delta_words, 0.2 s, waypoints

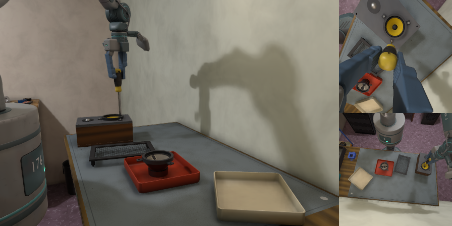R -202 61 1116, -1 100 1, 74 0 68, 28. Base. Camera 1140, 0 19 98, 100 2 0

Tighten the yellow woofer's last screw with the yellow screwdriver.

R left 7 up 2 away 5 ccw 23 close 28 B499499500
